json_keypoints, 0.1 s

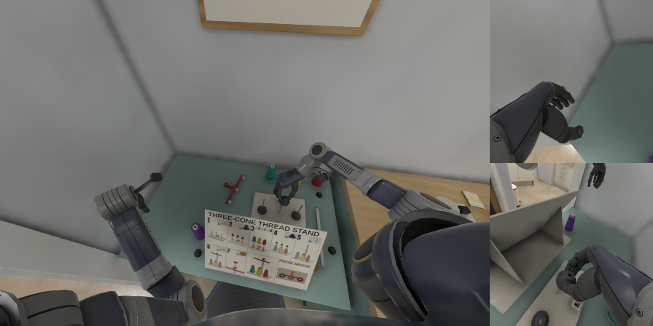R 395 -236 182, -33 5 -94, 14 99 1, 18, tips 15 29 124, 24 61 125, 6 61 125, -10 43 56, -22 41 51. L 422 318 256, 0 0 -100, -76 -64 0, 50, tips 15 -15 124, 21 -79 126, 4 -79 125, -12 -80 122, -27 -82 109. Base. Camera 108 -14 824, 61 -10 -78, -16 -99 0
{"right": {"points": [435.2, -242.1, 295.4, 392.8, -254.6, 182.3, 397.9, -217.3, 182.5], "thumb": [15.0, 28.8, 123.9], "index": [23.9, 61.4, 125.0], "middle": [5.7, 61.4, 124.9], "ring": [-10.0, 43.1, 56.0], "little": [-21.6, 41.2, 51.1]}, "left": {"points": [421.5, 318.8, 376.4, 395.0, 296.0, 256.5, 448.3, 340.9, 256.4], "thumb": [15.0, -14.6, 124.3], "index": [21.0, -79.2, 125.5], "middle": [4.2, -79.3, 125.2], "ring": [-12.4, -80.0, 121.6], "little": [-27.4, -82.2, 109.4]}, "base": [0.0, 0.0, 0.000]}

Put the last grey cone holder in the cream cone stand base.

{"right": {"points": [433.1, -240.3, 290.2, 393.5, -245.7, 176.5, 396.6, -223.1, 176.7], "thumb": [16.0, 43.1, 119.5], "index": [22.6, 53.7, 122.6], "middle": [5.5, 55.0, 122.4], "ring": [-10.4, 42.5, 56.1], "little": [-21.2, 41.2, 51.2]}, "left": {"points": [421.5, 318.7, 376.4, 394.9, 295.9, 256.5, 448.4, 341.0, 256.4], "thumb": [15.1, -14.3, 124.4], "index": [20.9, -79.1, 125.5], "middle": [4.1, -79.5, 125.4], "ring": [-12.5, -79.6, 121.6]}, "base": [-0.1, 0.0, 0.000]}
